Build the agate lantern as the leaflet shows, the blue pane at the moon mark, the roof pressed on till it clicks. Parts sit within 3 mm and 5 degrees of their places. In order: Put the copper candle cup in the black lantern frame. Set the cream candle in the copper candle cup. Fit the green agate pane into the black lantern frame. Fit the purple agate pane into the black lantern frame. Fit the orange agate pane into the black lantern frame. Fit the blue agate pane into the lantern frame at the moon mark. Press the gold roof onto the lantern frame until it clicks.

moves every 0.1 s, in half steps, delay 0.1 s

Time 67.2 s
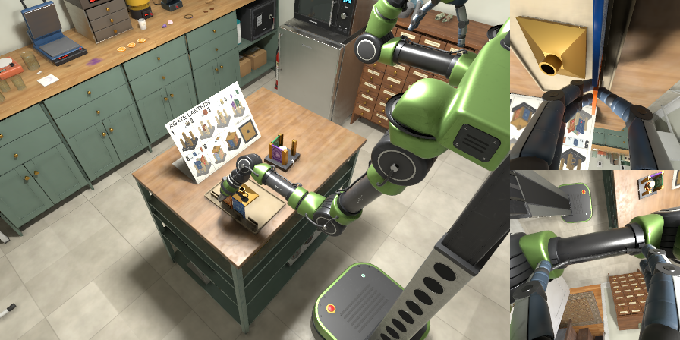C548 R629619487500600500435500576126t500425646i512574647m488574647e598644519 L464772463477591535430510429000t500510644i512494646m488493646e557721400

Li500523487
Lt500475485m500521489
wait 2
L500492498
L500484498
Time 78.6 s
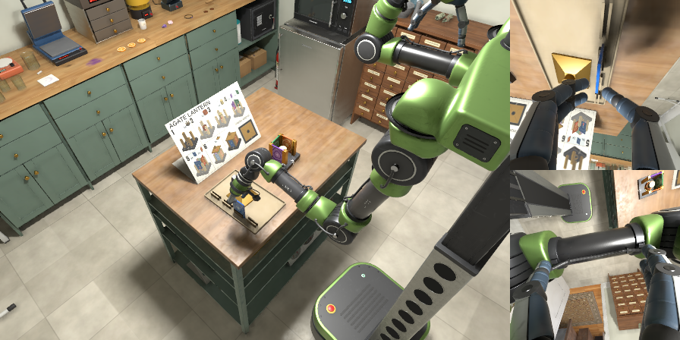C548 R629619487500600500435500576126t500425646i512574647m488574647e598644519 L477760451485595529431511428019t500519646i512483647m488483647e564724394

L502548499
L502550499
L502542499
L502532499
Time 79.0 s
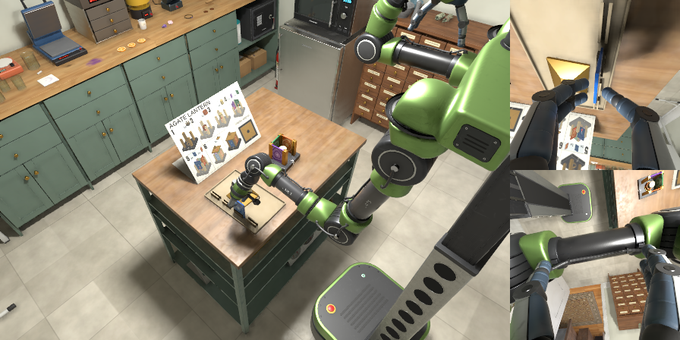C548 R629619487500600500435500576126t500425646i512574647m488574647e598644519 L477767451485595529431511429019t500519646i512483647m488483647e565724394

L500518498
hold
hold
Lt500495500i500505500m500504500
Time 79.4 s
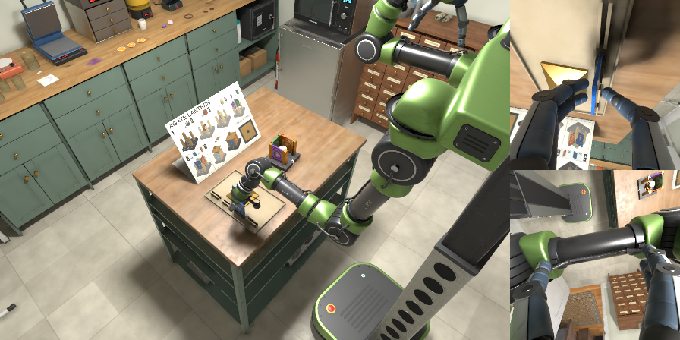C548 R629619487500600500435500576126t500425646i512574647m488574647e598644519 L477772451485595529431511429019t500519646i512483647m488483647e565724393

L502498500i500506500m500505500
Lt500495500i500506500
Lt500495500i500506500m500505500
Lt500495500i500506500m500505500
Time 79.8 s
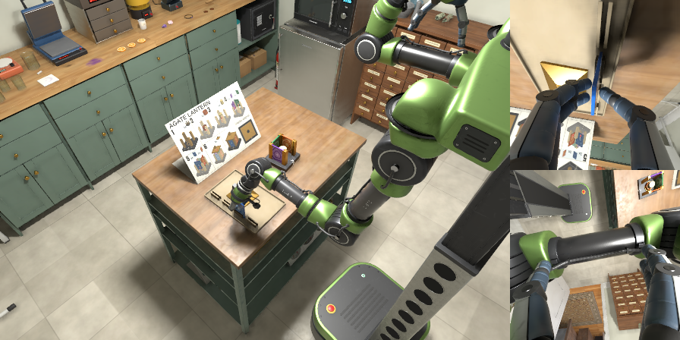C548 R629619487500600500435500576126t500425646i512574647m488574647e598644519 L477772451485595529431511428010t500514646i512488647m488486647e565724393

Lt500495500i500506500m500505500
Li500503499m500505500
Lt500500499i500501499m500505500
Lt500493497i500507497m500504498
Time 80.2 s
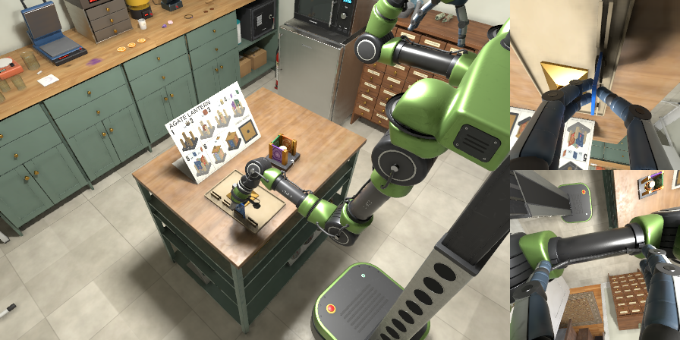C548 R629619487500600500435500576126t500425646i512574647m488574647e598644519 L477772451485595529431511428002t500511646i512492648m488491647e565724393

Lt500482491i500516493m500512494
Lt500472483i500523488m500519489
Lt500470482i500524487m500522488
Lt500472482
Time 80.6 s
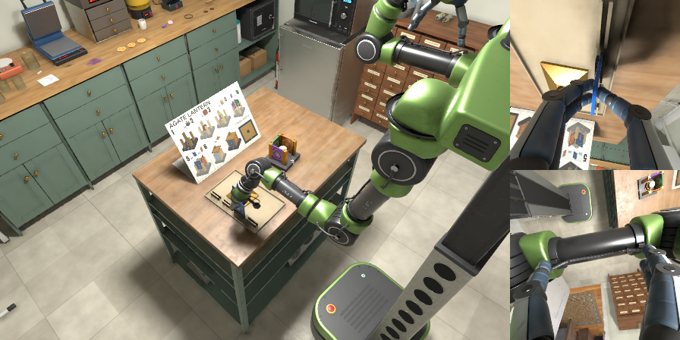C548 R629619487500600500435500576126t500425646i512574647m488574647e598644519 L477772451485595529431511428000t500509645i512493647m488492646e565724393

hold
Lt500473483
Lm500522488
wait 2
L502492499
L502484499
L502472499
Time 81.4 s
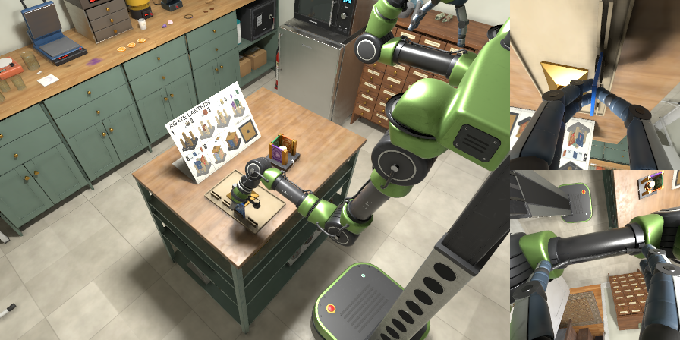C548 R629619487500600500435500576126t500425646i512574647m488574647e598644519 L477771451485595529431511428000t500508644i512493647m488493646e565724393

L502458500500502502500
L507436506500506502500
L515418516499512504500
L529414532501522506500
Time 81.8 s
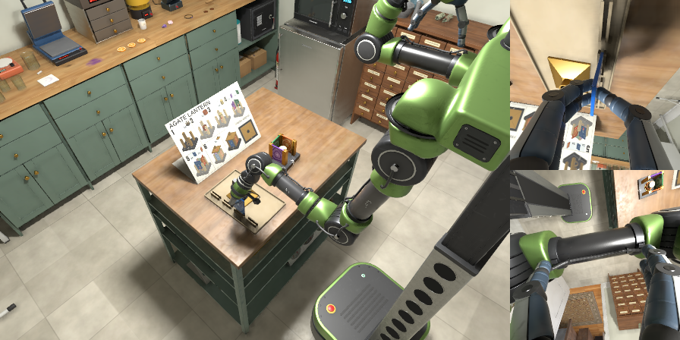C548 R629619487500600500435500576126t500425646i512574647m488574647e598644519 L477764452484594529429510430000t500508644i512493647m488493646e565724394

L540422547502532509500
L548438557502540509500
L553450562502544509500
L554462566504546509500
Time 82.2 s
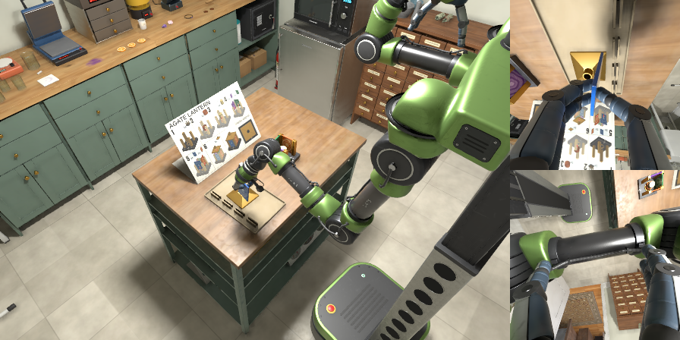C548 R629619487500600500435500576126t500425646i512574647m488574647e598644519 L484751460486594532417506444000t500508644i512493647m488493646e566724395

L556468567504546509500
L557474569504548507500
L557476569502548507500
L559480572503546505500
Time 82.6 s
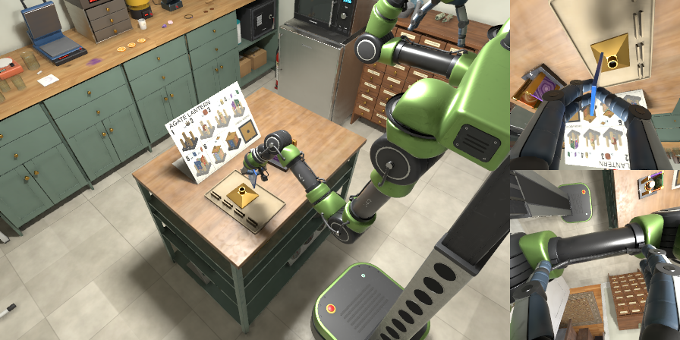C548 R629619487500600500435500576126t500425646i512574647m488574647e598644519 L493746472491592537405503469000t500508644i512493647m488493646e568724395

L557482571503546505500
L558484574501546502500
L558484574502548500500
L558484574500548498500t500473484m500523487
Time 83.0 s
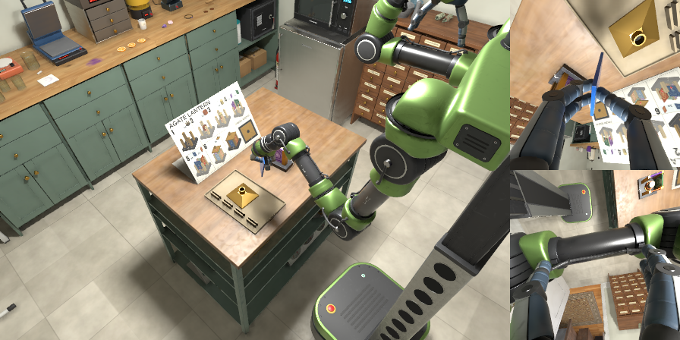C548 R629619487500600500435500576126t500425646i512574647m488574647e598644519 L503743485499592539400500497000t500508644i512493647m488493646e568724398

L557484571499548496500
L556484573499546496500
L557484571497546495500
L556484573498546493500
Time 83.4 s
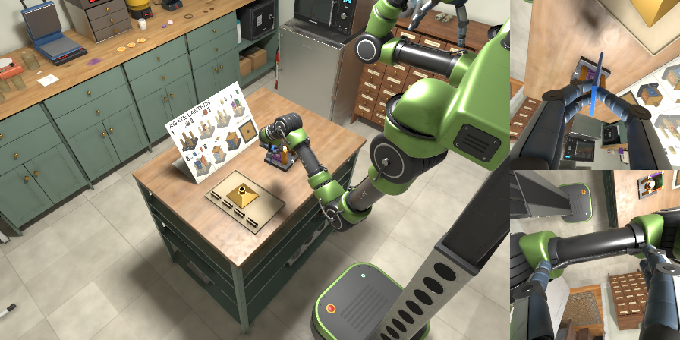C548 R629619487500600500435500576126t500425646i512574647m488574647e598644519 L513741498512592537403502525000t500508644i512493647m488493646e566722404

L556484573498546493500
L560484576498546491500
L561488579498544491500
L560496576498536493500
